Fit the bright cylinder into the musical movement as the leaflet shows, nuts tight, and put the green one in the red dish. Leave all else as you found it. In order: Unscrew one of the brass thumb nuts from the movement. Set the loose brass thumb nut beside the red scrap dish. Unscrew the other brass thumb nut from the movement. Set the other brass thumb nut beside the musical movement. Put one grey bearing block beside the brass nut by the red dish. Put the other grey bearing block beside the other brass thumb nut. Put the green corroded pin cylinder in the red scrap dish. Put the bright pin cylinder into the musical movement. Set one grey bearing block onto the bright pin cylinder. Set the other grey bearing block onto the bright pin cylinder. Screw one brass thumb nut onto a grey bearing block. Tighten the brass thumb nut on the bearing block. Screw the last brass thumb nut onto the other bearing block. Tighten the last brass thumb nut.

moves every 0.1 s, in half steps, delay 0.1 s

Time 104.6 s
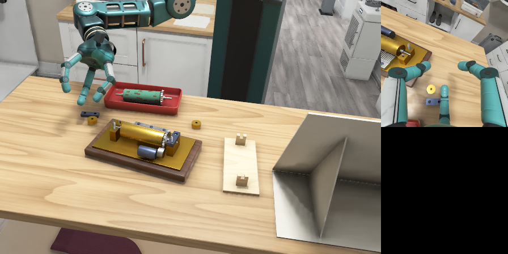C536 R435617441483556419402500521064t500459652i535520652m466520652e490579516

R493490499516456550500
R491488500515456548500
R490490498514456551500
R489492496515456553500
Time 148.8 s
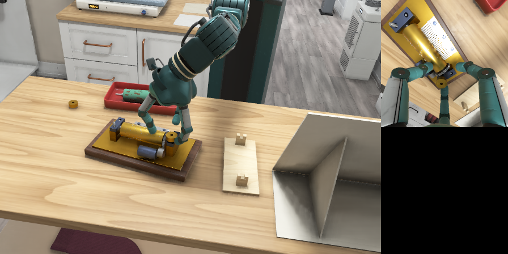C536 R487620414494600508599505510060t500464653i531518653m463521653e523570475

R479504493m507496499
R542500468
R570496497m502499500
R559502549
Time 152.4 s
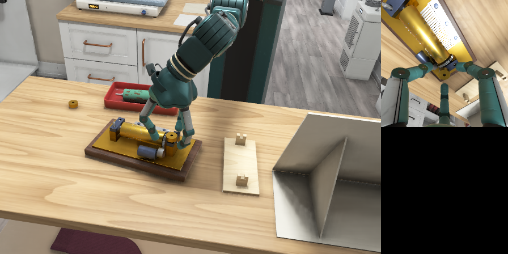C536 R493621410500600500600500509055t500464653i531518653m469518653e524572476

hold
R508502534510500506500
R510502557517500512500
R486504527514498511500
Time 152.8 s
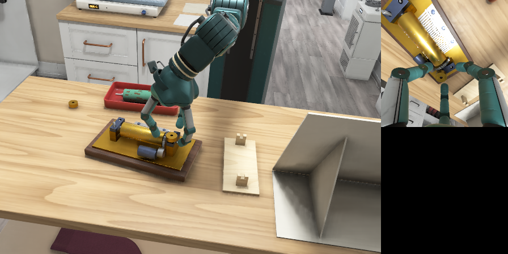C536 R494621416496600506599503510055t500464653i531518653m469518653e526575479

R455502480
R432502480
R431504500500502500500m503498499
R484504490m507496498
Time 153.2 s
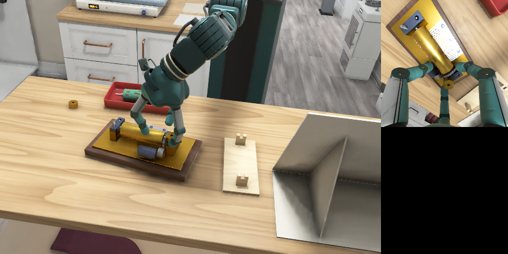C536 R483621414494599509599505510058t500464653i531518653m465520654e521570475

R547500468
R570498502m501499500
R555502549
R507506532
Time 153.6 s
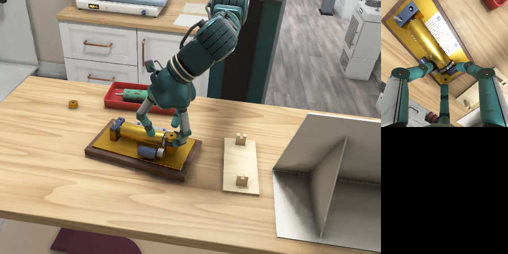C536 R492621414494599509599505510055t500464653i531518653m469518652e525569473

R458504487
R430504483
R431504500
R486504489m507496499
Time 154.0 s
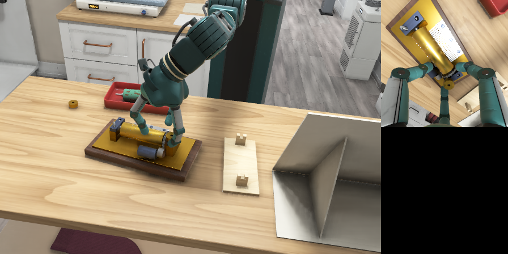C536 R483621414494599509599505510058t500464653i531518653m465520653e521570475

R547498468m506497499
R570498502m501499500
R553502550
R505506533
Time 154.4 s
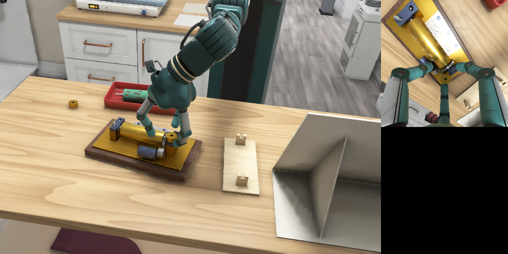C536 R493621415494599508599505510055t500464653i531518653m469518653e526573477

R458504487
R430504483
R431504500m503498499
R486504489m507496498
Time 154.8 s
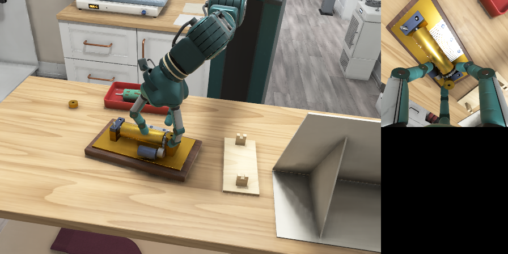C536 R483621414494599509599505510058t500464653i531518653m465520653e521570475

R547500468
R571498503m501499500
R554502552
R505506533
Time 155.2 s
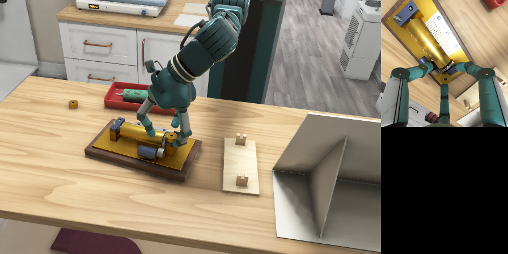C536 R493621415494599508599505510055t500464653i531518653m469518652e526573477

R457504485
R431504482
R431504500
R486504489m507496499
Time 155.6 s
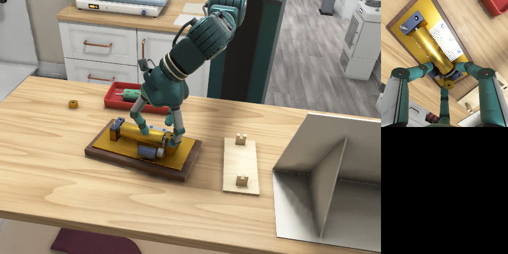C536 R483621414494599509599505510058t500464653i531518653m465520653e521570475

R545498469
R571498503m501499500
R554502552
R505506533
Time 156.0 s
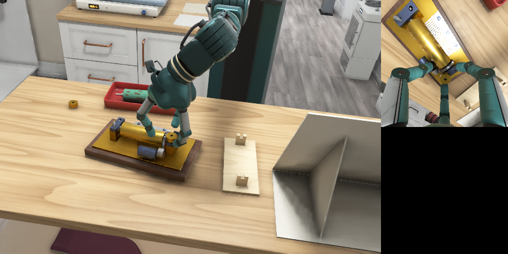C536 R492621414494599509599505510055t500464653i531518653m469518653e525569473

R458504487
R429504481
R431504500
R486504489m507496498
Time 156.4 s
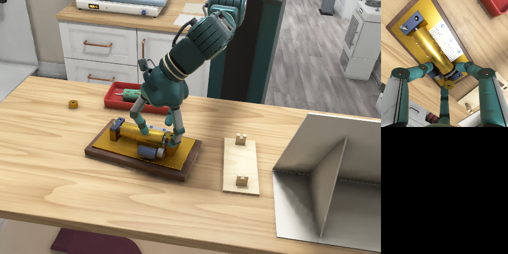C536 R483621414494599509599505510058t500464653i531518653m465520654e521570475

R547500468
R568498503
R554502552m500500501
R505506533m500500501
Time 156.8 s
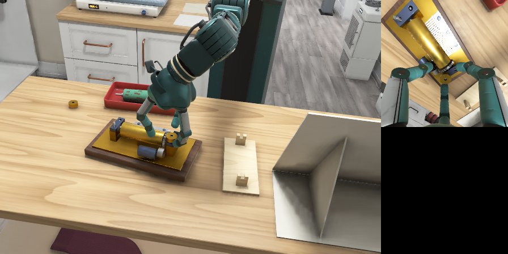C536 R493621415494599508599505510055t500464653i531518653m469518652e526573477

R460504486
R430504480
R429504501m503498499
R486504489m507496498
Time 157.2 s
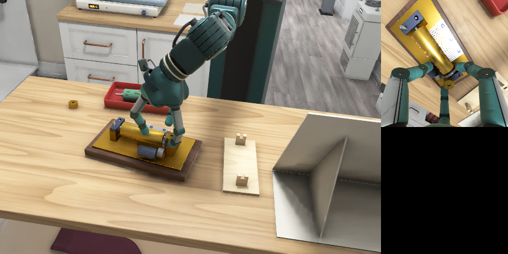C536 R485621414494599508599505510059t500464653i531518653m463521654e523570475

R547498468
R570496502m501499500
R554502552
R505508533
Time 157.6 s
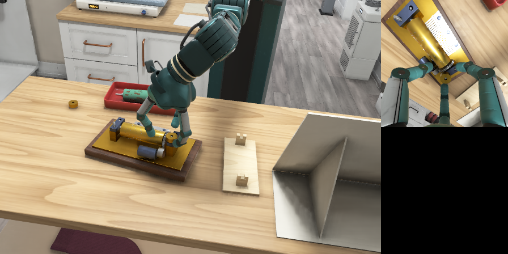C536 R493621415494599508599505510055t500464653i531518653m469518653e526573477

R458506487
R430504483
R429504501
R486504489
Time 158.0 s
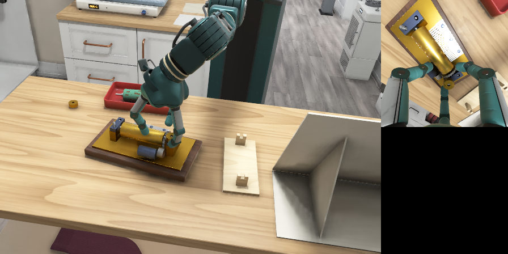C536 R483621414494599509599505510058t500464653i531518653m465520653e521570475

R547498468m505497499
R570496502m501499500
R555502549
R509508531
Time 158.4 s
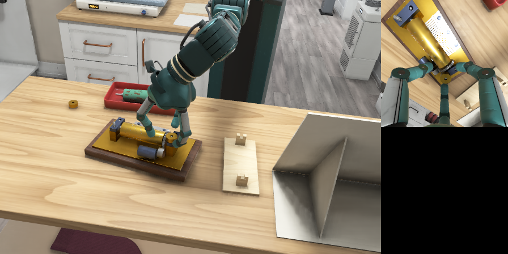C536 R493621415494599508599505510055t500464653i531518653m469518653e526573477

R460504486
R430504483
R431504500m502499499
R488504488m506497498
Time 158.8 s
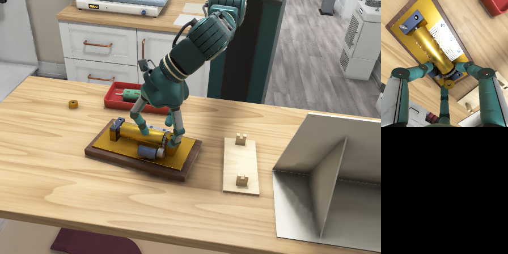C536 R483621414494599509599505510058t500464653i531518653m466520653e521570475

R546498467
R569498500m501499500
R556502551
R509506536
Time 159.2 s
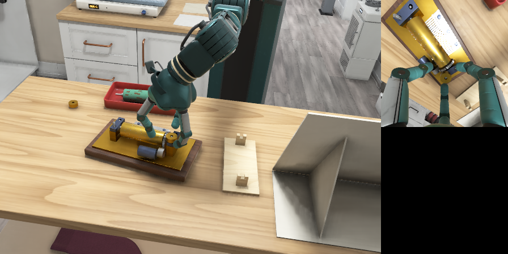C536 R492621413494599509599505510055t500464653i531518653m469518652e525569473

R461504488
R430504480
R429504501
R480504492m505497499
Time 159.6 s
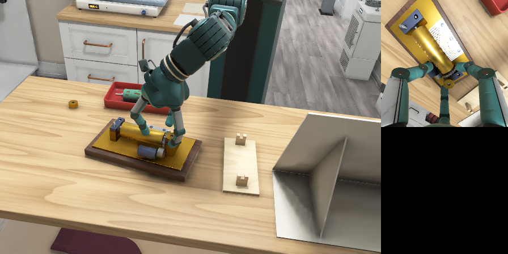C536 R483621414494599509599505510057t500464653i531518653m466520653e521570475

R542498462
R552496461
R527500482
hold
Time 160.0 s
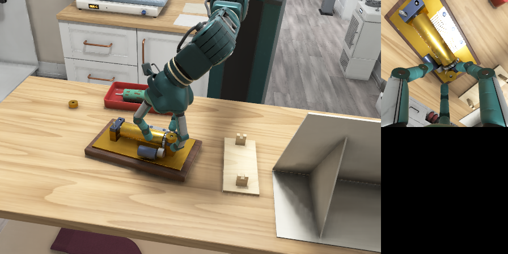C536 R490621408494599509599505510055t500464653i531518653m469518653e524565470

hold
hold
hold
R500502500
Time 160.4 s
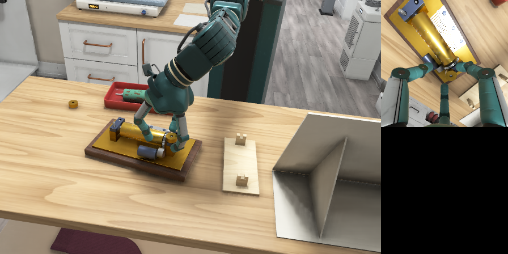C536 R489621408494599509599505510055t500464653i531518653m469518653e524565470

hold
hold
R510504506490500494500t500506500i495497500m504497500
R520504515482494486500
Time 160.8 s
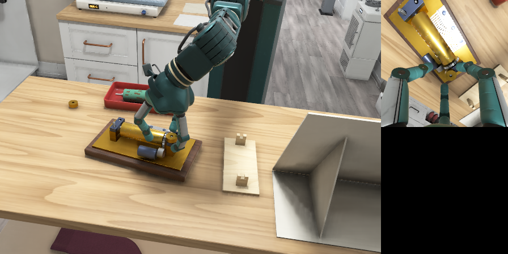C536 R490621408496600506599504510053t500465653i530517653m470517652e524567471

R518506514488464488500m504497500
R507502505496436495500t500505498i494497498m506497498
R500502500500450500500t500512496i486492494m515492494
R497502499500480500500t500501500i500500501m501500500
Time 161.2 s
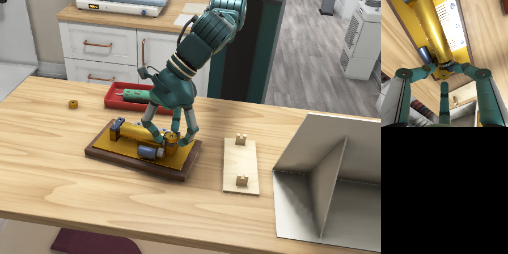C536 R493621410500600500592500540035t500474651i522513651m478513651e524576480

Rt500497502i504502502
R500504500i507504503
Rt500497501
hold
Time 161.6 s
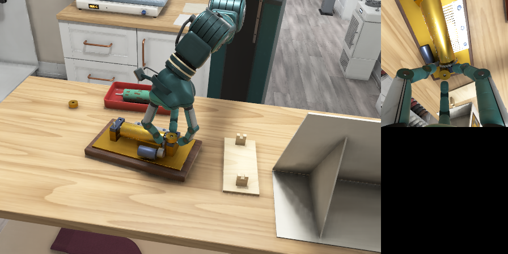C536 R492621410500600500591500542041t500471653i525514653m476514652e524576480

hold
R502504499
hold
hold
hold
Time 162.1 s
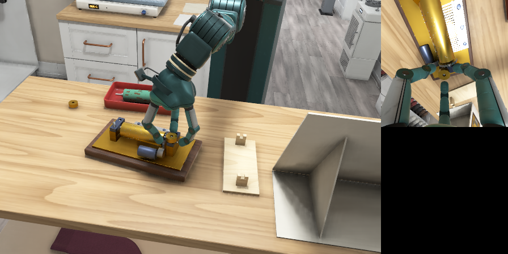C536 R493621410500600500591500542041t500471653i525514653m475514652e524576480

Rt500506500i495497500m504498501
hold
Rt500506500m504498500
Rt500506500i495497500m505497500
Rt500506500i495497500m505497500
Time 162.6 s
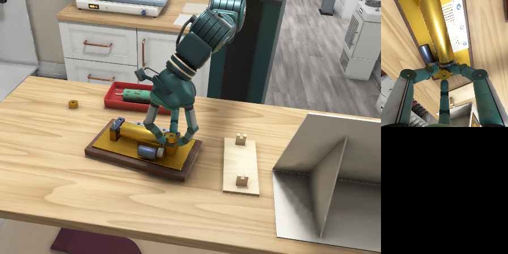C536 R493621410500600500591500542031t500477653i520512653m479512653e524576480

Rt500506500m505497500
Rt500500499i495497500m505497500
Ri495497500m506497500
Rt500509496i491495495m509495495
Rt500523489i477487484m524486484
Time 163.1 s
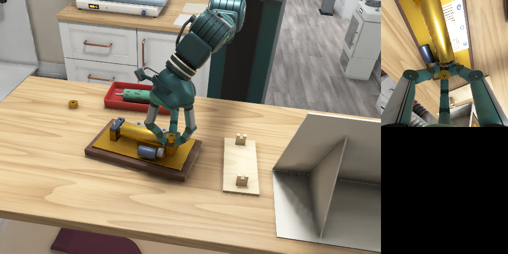C536 R493621410500600500591500541022t500479653i516509654m484509654e524576480

Rt500533481i465480470m535479470
Rt500534478i463478466m537478466
R501500502500520500500t500533479i463478467m537478467
R501500502500554500500
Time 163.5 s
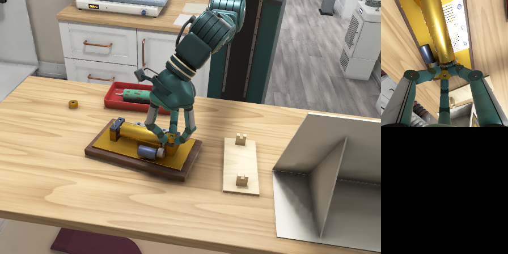C536 R492621410500600500591500541018t500483652i515509652m485508652e524575480

R501500502500582500500m536479468
R501500502500590500500i463478467
R501500502501574502500
R501500502501538502500
